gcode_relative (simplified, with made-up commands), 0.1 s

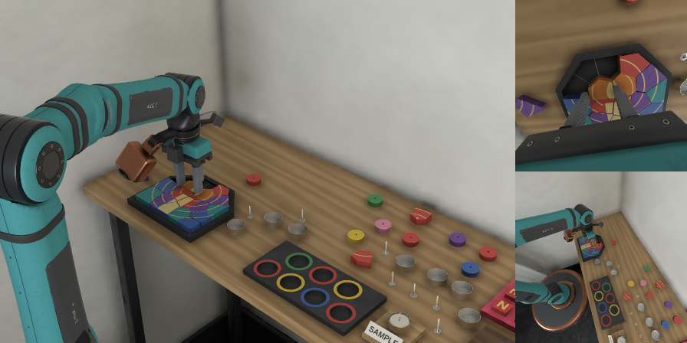R 530 188 39, 0 0 -100, 4 -100 0, 44. Camera -423 -929 992, 61 58 -54, 67 -74 -3

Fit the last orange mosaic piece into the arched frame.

G91 G1 X-0.5 Y0.2 Z-0.4 A0.0 B0.0 C0.0 S54.2
